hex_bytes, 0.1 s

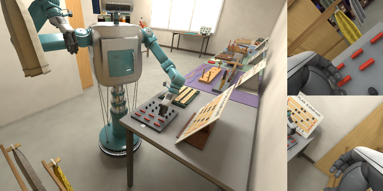R -327 163 675, 0 100 0, 72 0 -69, 33, tips 15 23 124, 24 71 125, 6 70 125. L 150 542 715, -2 100 0, 54 1 84, 22, tips 15 -28 125, 24 -65 125, 6 -65 125. Base. Camera 595, 2 50 86, 100 -4 0

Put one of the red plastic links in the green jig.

800800800800800800A8C8008008008008008008008008008087B58117FE7EF83EC5B800800800800800800800800800800800800
